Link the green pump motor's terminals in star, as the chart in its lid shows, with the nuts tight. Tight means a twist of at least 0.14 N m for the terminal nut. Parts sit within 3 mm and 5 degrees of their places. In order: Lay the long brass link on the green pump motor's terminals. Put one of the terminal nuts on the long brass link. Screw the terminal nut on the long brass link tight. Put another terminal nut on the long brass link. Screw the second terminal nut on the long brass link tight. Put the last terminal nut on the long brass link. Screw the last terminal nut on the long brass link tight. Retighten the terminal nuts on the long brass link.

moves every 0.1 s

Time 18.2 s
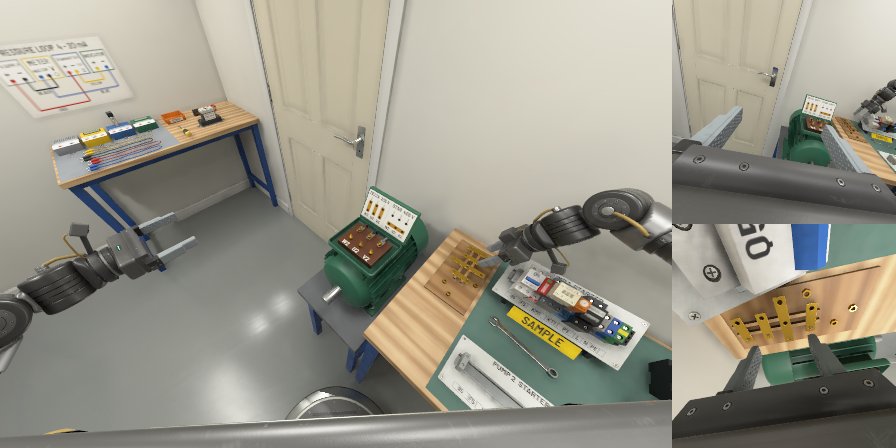C548 R612641349473593526431500427065e649574274 L409598341568507573574496432110e359610229

R492520505500500500466
R488530508
R487532509
R490530507
R493524504
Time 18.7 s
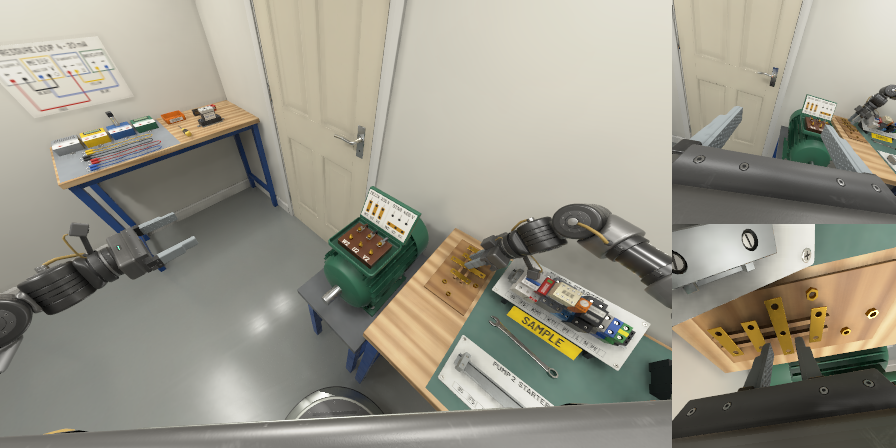C548 R607655353473593526431500427031e645581278 L409598341568507573574496432110e359610229

R497518502
R499513500
hold
R500502500
R500500500
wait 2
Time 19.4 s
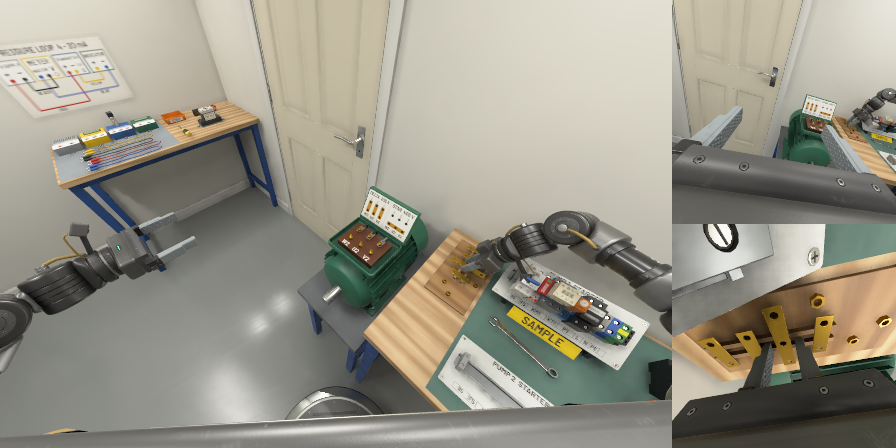C548 R606659353473593526431500427031e643584279 L409598341568507573574496432110e359610229

R500500500500500500495
hold
hold
hold
R500500500500500500474
hold
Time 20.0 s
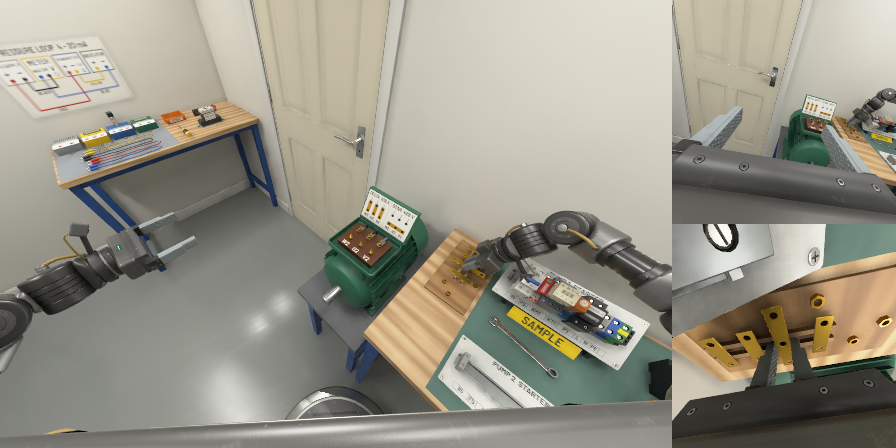C548 R606659353473593526431500427020e643584279 L409598341568507573574496432110e359610229

hold
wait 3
R500495500
R500489500
R498481500
R496476500
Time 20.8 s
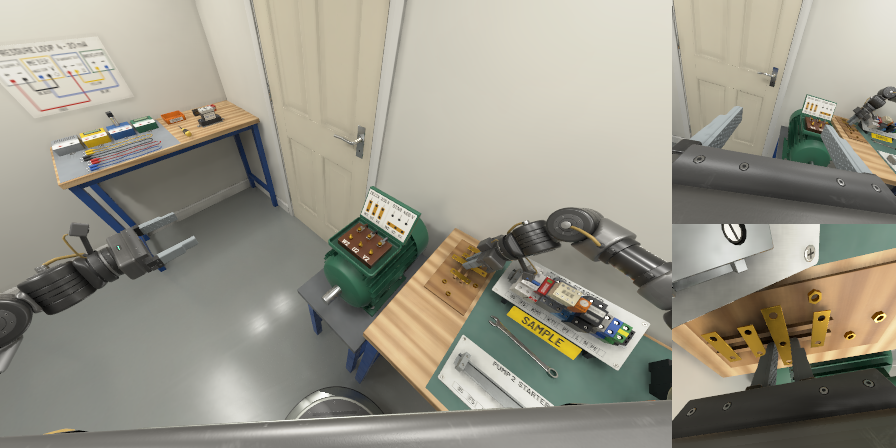C548 R606656353473593526431500427019e644582279 L409598341568507573574496432110e359610229

R490470499
R484466499
R474465499e500484512
R466467500e498480517
R456471499e495478522
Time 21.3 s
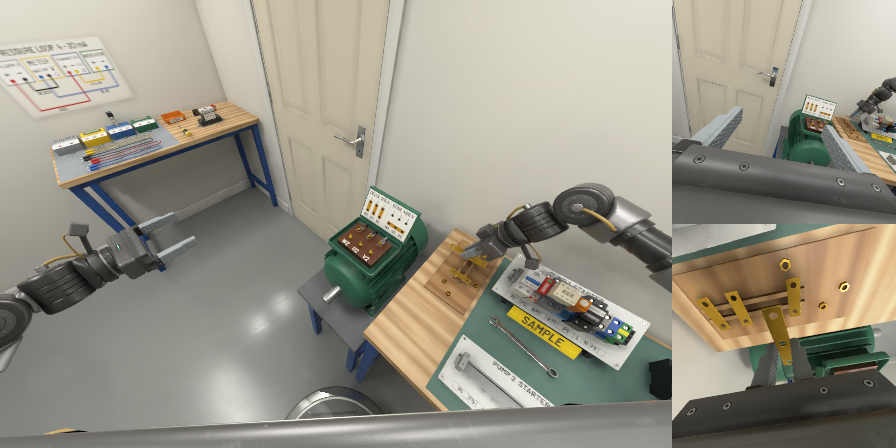C548 R597640353473593526431500427019e644575283 L409597341568507573574496432110e359610229

R450476499e490479527
R445482498499501500500e486482531
R444486498e482482534
R442490498e477484537
R442493498e473484538
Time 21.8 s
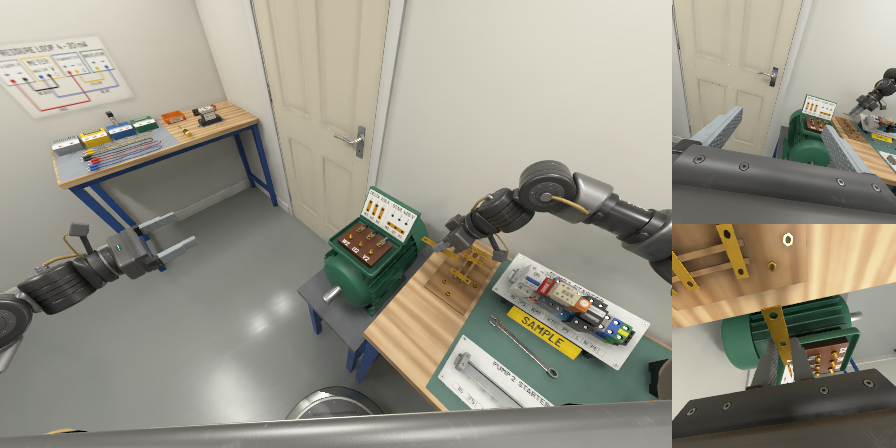C548 R571631352473593526430500428019e637566298 L409597341568507573574496432110e359610229

R441496498500501500500e467487540
R441498498e462489540
R442500498e461493537
R443502498e457495535
R444504498e455492533
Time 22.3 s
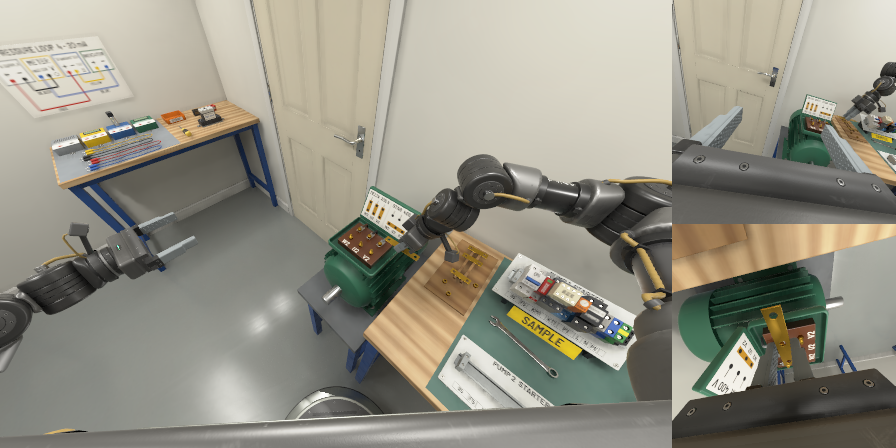C548 R542631351474593526430500429019e618561317 L409597341568507573574496432110e359610229

R445504498e451492531
R448504498e452497526
R452505498500501500500e455504521
R459504499e461503516
R467504499
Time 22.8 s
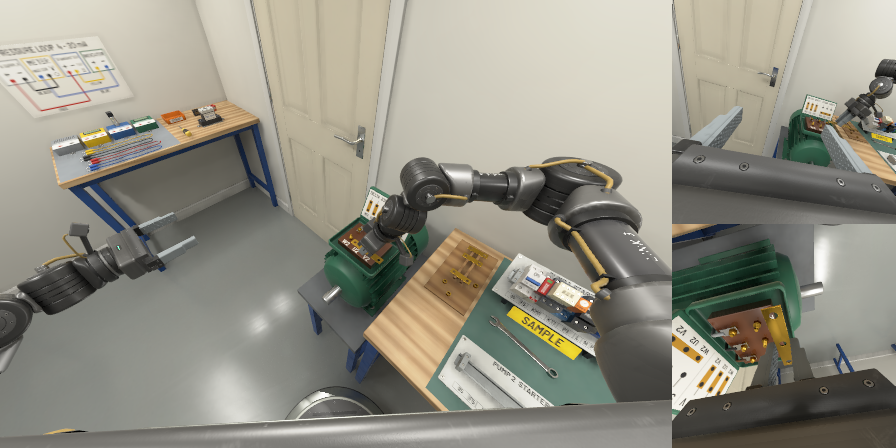C548 R518633350474593526429500429019e596561329 L409598341568507573574496432110e359610229

R477503499
R485502499
R493501499
hold
R500500500
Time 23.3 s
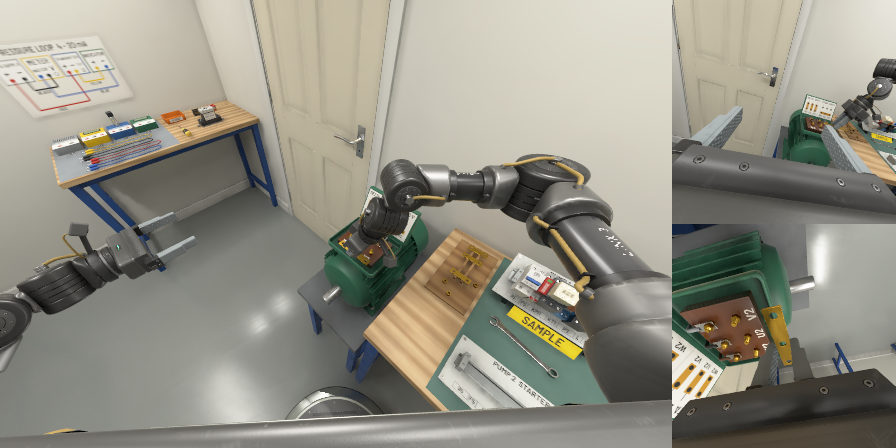C548 R510634350474593526429500429019e588561331 L409597341568507573574496432110e359609229

hold
hold
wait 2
R505502511
R510505523
R514508533
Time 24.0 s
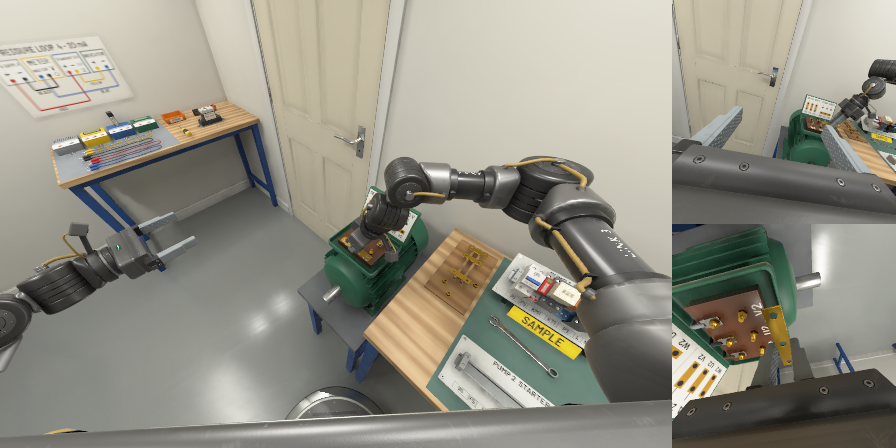C548 R513635356474593526429500429019e590562331 L409597341568507573574496432110e359610229

R515510536
R514512533
R511513526
R506514514
R503514505
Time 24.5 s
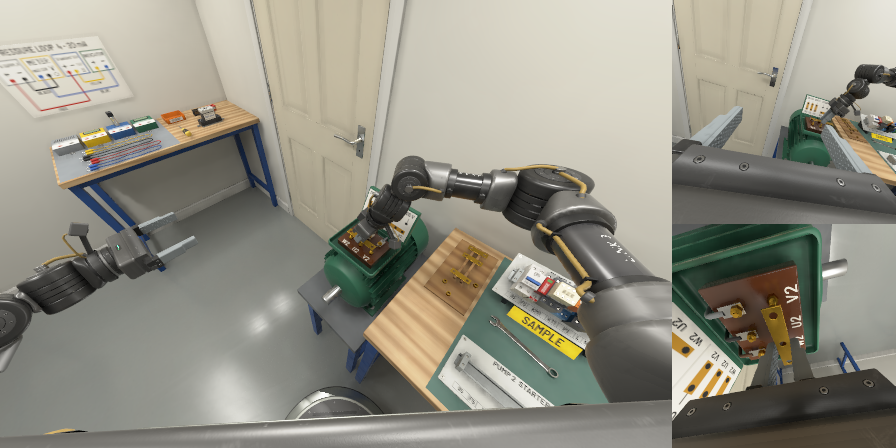C548 R518642368474593526429500429019e592565330 L409597341568507573574496432110e359609229

R501510500
hold
hold
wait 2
R499502500
R499504501
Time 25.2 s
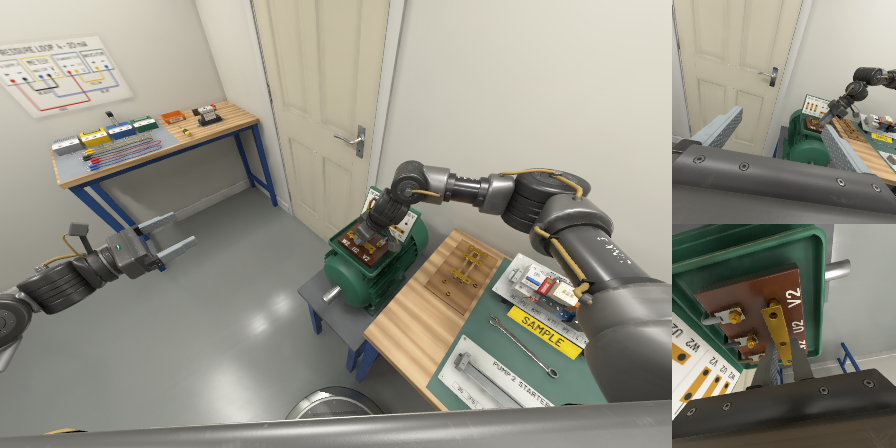C548 R518644368474593526429500429019e592567329 L409597341568507573574496432110e359609229

R499507501
R500508500
R501510499
R501513499
R501514499
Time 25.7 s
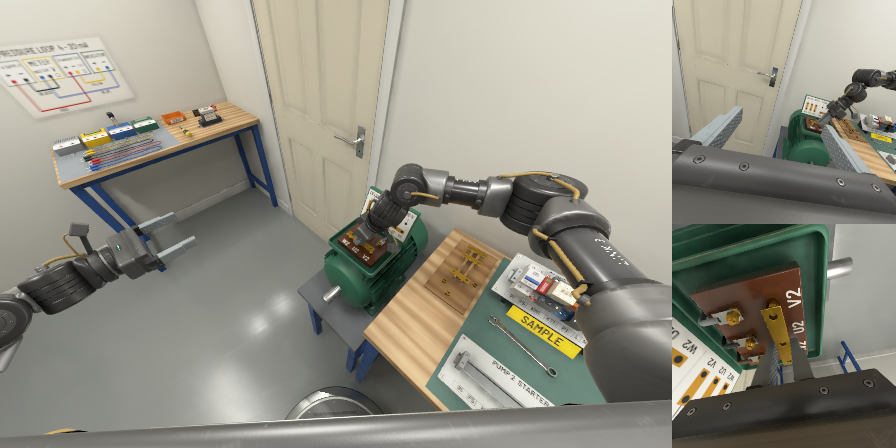C547 R517645370473592528429501429019e592568330 L409597341568507573574496432110e359610230

hold
hold
R501509499
R501504499
R501500499
R501498499
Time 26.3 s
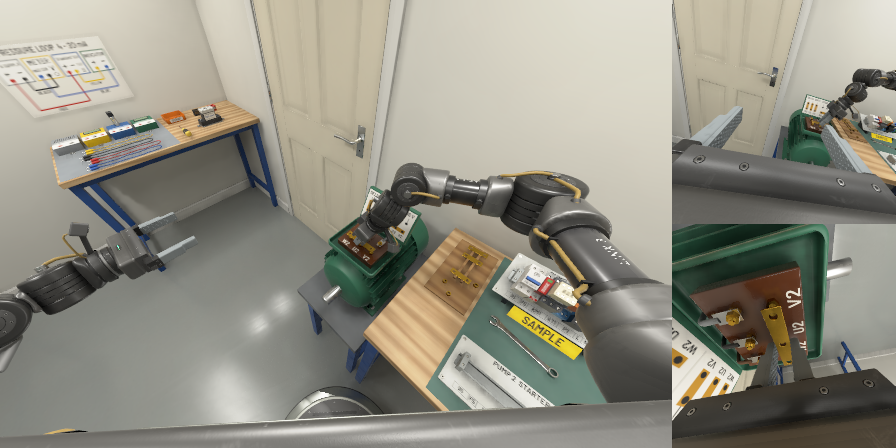C548 R518645368473593527429500430019e592568329 L409597341568507573574496432110e359609229

R501497499
hold
R500498500
hold
hold
hold
